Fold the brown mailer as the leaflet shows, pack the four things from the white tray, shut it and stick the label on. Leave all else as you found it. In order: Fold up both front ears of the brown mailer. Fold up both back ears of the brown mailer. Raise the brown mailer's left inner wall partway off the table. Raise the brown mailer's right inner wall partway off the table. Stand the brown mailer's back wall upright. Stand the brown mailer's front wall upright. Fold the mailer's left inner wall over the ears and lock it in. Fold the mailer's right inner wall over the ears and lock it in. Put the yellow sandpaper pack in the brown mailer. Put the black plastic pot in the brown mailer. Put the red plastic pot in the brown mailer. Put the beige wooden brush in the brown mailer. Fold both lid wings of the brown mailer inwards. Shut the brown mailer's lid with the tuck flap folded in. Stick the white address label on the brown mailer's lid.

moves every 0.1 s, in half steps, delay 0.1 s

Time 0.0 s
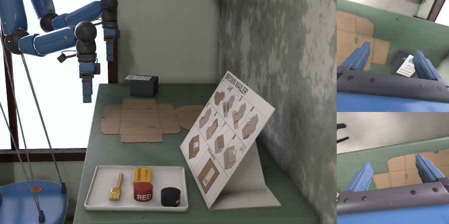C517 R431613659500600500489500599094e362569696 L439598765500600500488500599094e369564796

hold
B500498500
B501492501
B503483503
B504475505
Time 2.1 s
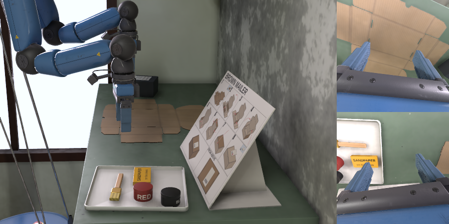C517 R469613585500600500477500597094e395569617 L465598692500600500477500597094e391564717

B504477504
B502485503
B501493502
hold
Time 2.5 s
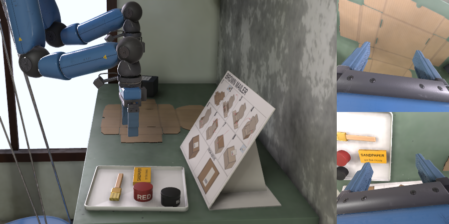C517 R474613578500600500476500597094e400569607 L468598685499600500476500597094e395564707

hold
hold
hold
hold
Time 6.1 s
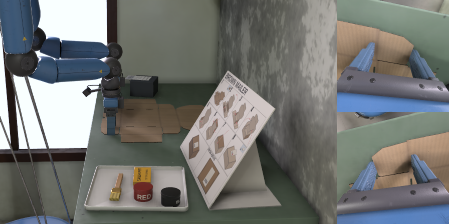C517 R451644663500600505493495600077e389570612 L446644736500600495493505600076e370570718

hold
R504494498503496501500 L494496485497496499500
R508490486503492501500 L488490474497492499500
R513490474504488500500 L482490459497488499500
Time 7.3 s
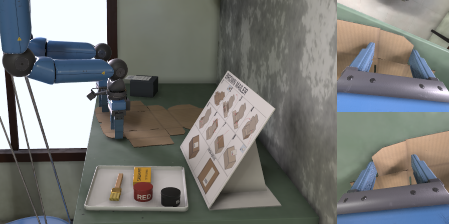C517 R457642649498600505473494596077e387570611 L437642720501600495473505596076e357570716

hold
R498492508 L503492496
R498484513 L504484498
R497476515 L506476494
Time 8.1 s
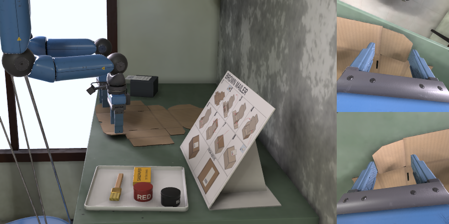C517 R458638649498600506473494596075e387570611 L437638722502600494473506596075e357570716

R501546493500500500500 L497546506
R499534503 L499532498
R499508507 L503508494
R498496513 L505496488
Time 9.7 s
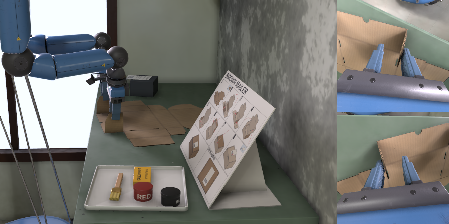C517 R454630663492595531475468591040e386570611 L441630708509595468475533591040e357570716

R489514534523500508500 L511512466478500494500
R490518533522500506500 L510516467478500494500
R493520529521500505500 L507520471478500494500
R494522522516500505500 L505524477484500495500
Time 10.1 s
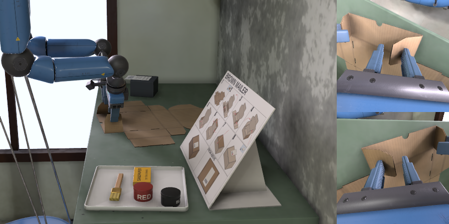C517 R452633670487588546477452585040e386570611 L443633701513588453477548584040e357570716

R495524516511500503500 L504524482489500497500
R497522511505500502500 L503522489
R498516508 L502518495497500499500
R499510503 L501510497
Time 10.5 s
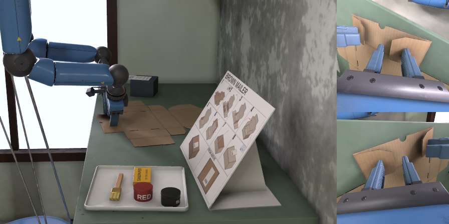C517 R451638673486585551478447582040e388570611 L444638698514585449478553582040e358570716

hold
hold
R509468479489500497500 L496466523511500503500
R520436457478500494535 L494436547522500506535
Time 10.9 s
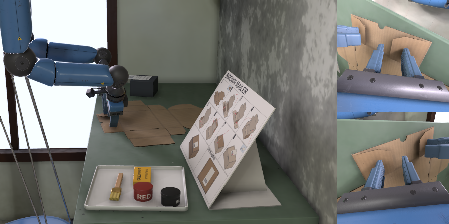C517 R452636671487587548477450584040e387570611 L443636700513586451477550583040e358570716

R535438444470500491500 L501438568530500509500
R551456440466500491500 L514456579535500510500
R575474459471500493500 L543474574530500509500
R594490480477500495500 L570490565522500506500
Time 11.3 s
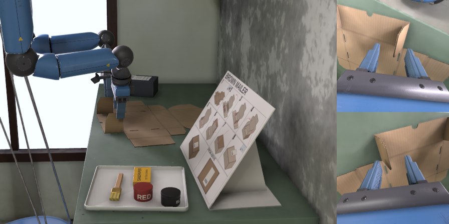C517 R462626660493596528475471592066e393570614 L447625715508596472475529592070e364570717

R601504493479500495500 L584504557519500506500
R599514498484500495500 L585514551516500505500
R594522501488500495500 L581522547514500504500
R590528501489500497500 L578528546513500502500
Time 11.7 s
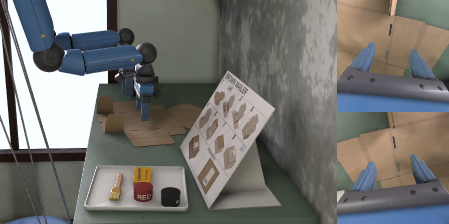C517 R482628659495598517474482595075e408568619 L463628725504598482474518595075e379569720

R588530502489500497500 L578530546513500502500
R587532505488500495500 L577532545510500501500
R576536506491500496500 L568536536510500501500
R562540505494500497500 L555540529
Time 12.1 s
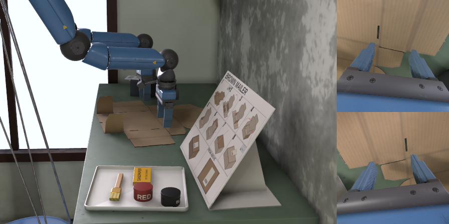C517 R501635660497600509473491596075e427560626 L480635735502600490474510596075e400562724

R545538503495500498500 L540538519504500500500
R520532503496500497500 L518532508504500500500
R502524504 L504524498
R494512506 L500512491
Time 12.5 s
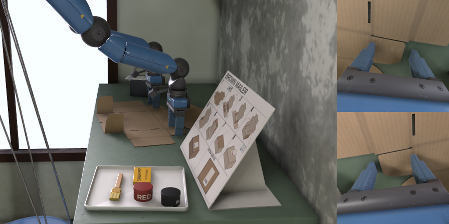C517 R509644661498600506473494596075e443549632 L488644738501600494474506596075e415553727

R495502512 L502502487
R493502517 L504502482
R494502519 L506502481
hold
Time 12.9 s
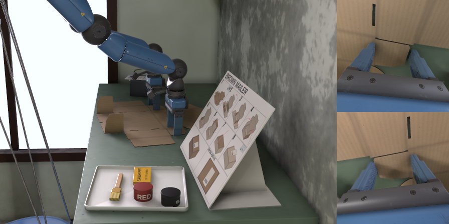C517 R508644663499600505473495596076e443548634 L488644735501600495474505596076e416553726

hold
R498486508503500501500 L502486495
R498470513 L502470495497500499500
R496466514 L501464490
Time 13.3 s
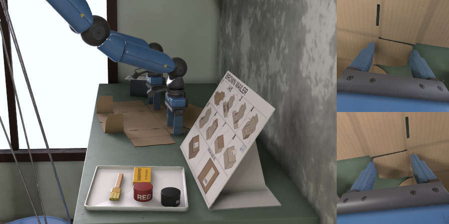C517 R508641664499600505474495596077e441550633 L489641735501600495474505596076e414554725

R495470512 L501470490
R498484496 L497484504
R504502482 L493502520
R506528481 L494530519
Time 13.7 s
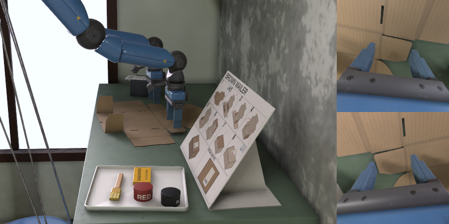C517 R508637664499600505473494596075e439552633 L488637736502600494474506596075e412555725

R502548492 L497548506
R501534502 L501532497
R499508507 L503510494
R495496512 L505496488
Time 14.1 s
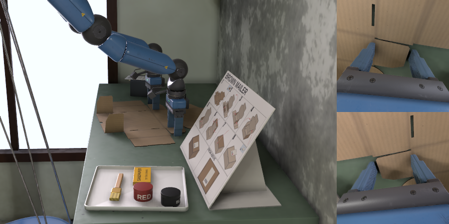C517 R509644663499600505474495596075e443548634 L488644737501600495474506596075e415553727

R495488516 L505488484
R498478513 L504478486
R495468512 L504468486
R493462517503500501500 L504462482497500499500
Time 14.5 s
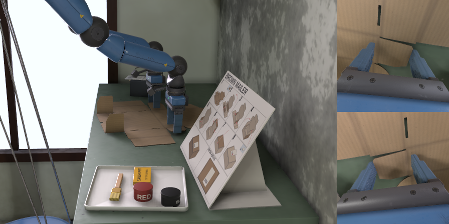C517 R508639665499600505474495596077e440551633 L489639735501600495474505596076e413554725

R494460522505500502464 L504460477495500498464
R491460530514500504500 L507460471486500496500
R490464535522500506500 L509464466479500495500
R488478536524500507500 L509476463474500494500
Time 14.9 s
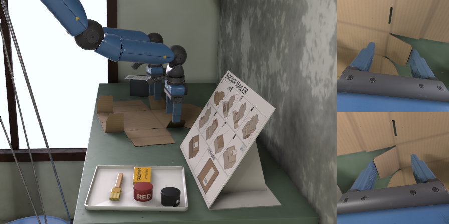C517 R507631669497599511474489596071e438553633 L490631731503599489473511596075e411556724

R490490535527500508500 L510488465473500492500
R490498533527500508500 L510498467476500493500
R492502532524500507500 L508504468476500493500
R492508532522500506500 L508510468476500493500
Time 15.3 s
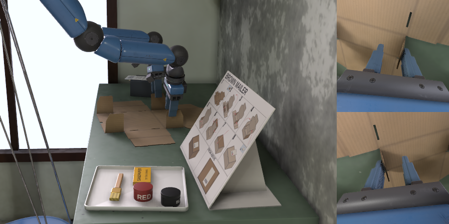C517 R504630677491594532475467591041e438553631 L492630722509595469475533591040e410556726

R490512533522500506500 L510514467478500494500
R490518531523500505500 L510516469478500494500
R491522530521500505500 L507520471478500494500
R493524524516500505500 L505524477484500495500
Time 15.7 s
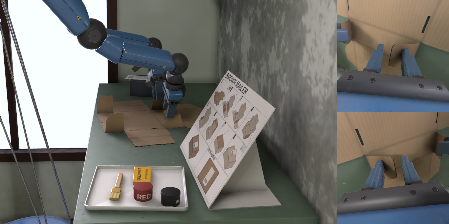C517 R502634684487588546477452585041e441551631 L494633715513587453477549584040e413554727

R496524518511500503500 L504524482489500497500
R497520511505500502500 L503520489
R497516506 L501516493
L500510496
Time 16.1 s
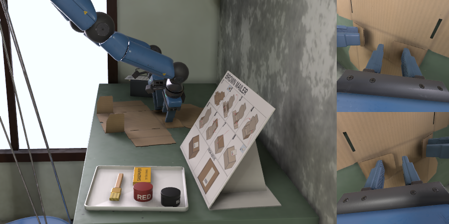C517 R502638687486585551478447582041e447545634 L494638712514585449477553582040e416552728

hold
hold
R505482488495500498500 L498482513505500502500
R510464476489498497500 L495462528511500503500
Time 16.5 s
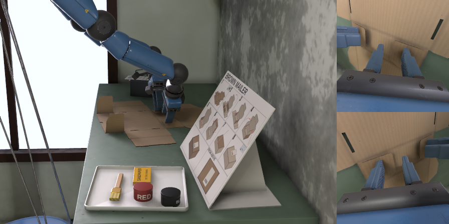C517 R502638687486585550477448582040e447545634 L494638713514585450477552582040e417551728

R510454469485498494500 L490454533514498504500
R505454459481500494535 L480456538519498506535
R492458436471500493500 L459458550530500509500
R472470420467500490500 L435468552533500510500
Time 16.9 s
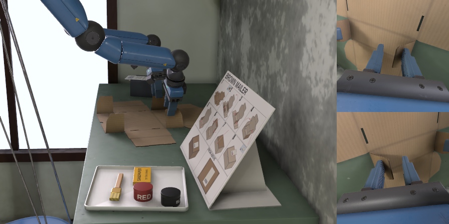C517 R503627676490593535474463589041e435555629 L489627723510593465475536590040e406558726

R446486422473500492500 L413484536527500508500
R439502422478500494500 L406502533522500506500
R456518415481500494500 L417520548517500507500
R475532409483500498500 L431534565515500506500
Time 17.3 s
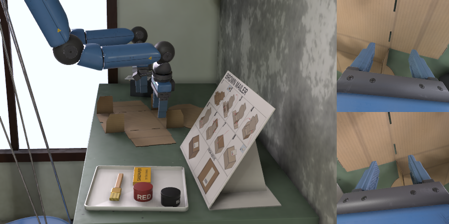C517 R492627658496598518473481595076e419564622 L471627732506598482473519594075e390566723

R490540407486500499500 L443540575515502506500
R500546409486500496500 L450546575515502506500
R500554416486500496500 L453554572514500504500
R497554436489500497500 L463552552510500501500
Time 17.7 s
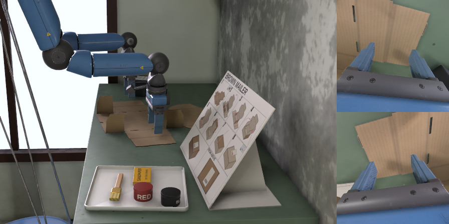C517 R491636641498600509473490596076e415566618 L461636747503600491473509596075e385567724

R497542470 L481542524505500502500
R498528496 L496528502
R499512510 L502514492
R499502514 L505504488
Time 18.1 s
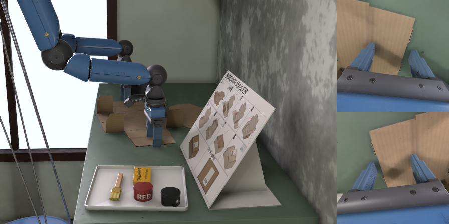C517 R490644635499600506473494596076e415566617 L457644751502600494473506596076e384567725

R496502518 L506502481
R494502519 L506502481
L503500489
L502500495
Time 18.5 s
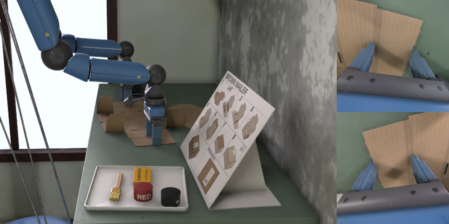C517 R490644638499600505473495596077e415566618 L458644748501600495473505596077e384567724

hold
hold
R498488508 L502488495
R497474511500500500500 L502474495500500500500
R496466514496500500500 L504466491505500502500
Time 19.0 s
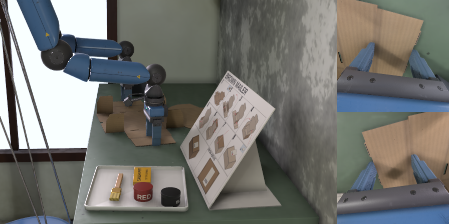C517 R490642638499600504473496596077e414566618 L458642749501600496473504596077e383568724

R494466515492500498500 L505466484508500502500
R493466520489498497500 L506466478508500502500
R493470520492500498500 L505468479508500502500
R502490495500500500500 L498488505501502502500
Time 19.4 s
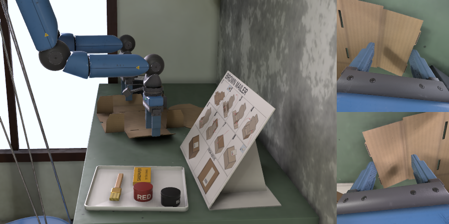C517 R489635641501600496473504596077e412567619 L459635746499600504472496596077e383568722

R510514467508500502500 L490516533492502498500
R509544470515500506500 L491546530485500494500
R503562489516500505500 L495562512484498495500
R498544501511500503500 L502542499489500497500
